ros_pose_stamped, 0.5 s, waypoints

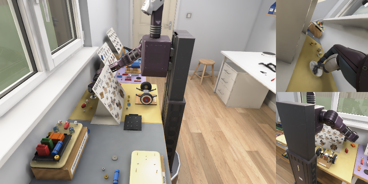R 507 -139 28, 11 41 -90, 24 87 43, 0, tips 12 33 103, 16 41 105, 5 37 59, -8 34 52, -18 33 48. Base. Camera 100 983 734, 3 -86 -50, -100 -6 3
pose: {position: {x: 0.5068, y: -0.1388, z: 0.0280}, orientation: {x: 0.131, y: 0.967, z: 0.216, w: 0.028}}
gripper: {position: 0.0000}
thumb: {thumb_x: 0.0118, thumb_y: 0.0334, thumb_z: 0.1033}
index: {index_x: 0.0160, index_y: 0.0413, index_z: 0.1050}
middle: {middle_x: 0.0053, middle_y: 0.0369, middle_z: 0.0587}
ring: {ring_x: -0.0082, ring_y: 0.0343, ring_z: 0.0522}
little: {little_x: -0.0183, little_y: 0.0330, little_z: 0.0476}
base: {forward: 0.0000, left: 0.0000, turn_left: 0.000}

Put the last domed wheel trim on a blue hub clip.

pose: {position: {x: 0.5075, y: -0.1626, z: 0.0274}, orientation: {x: 0.131, y: 0.967, z: 0.216, w: 0.028}}
thumb: {thumb_x: 0.0126, thumb_y: 0.0366, thumb_z: 0.1026}
index: {index_x: 0.0159, index_y: 0.0415, index_z: 0.1042}
middle: {middle_x: 0.0053, middle_y: 0.0368, middle_z: 0.0574}
ring: {ring_x: -0.0082, ring_y: 0.0347, ring_z: 0.0515}
little: {little_x: -0.0181, little_y: 0.0335, little_z: 0.0468}
base: {forward: -0.0002, left: 0.0000, turn_left: 0.000}
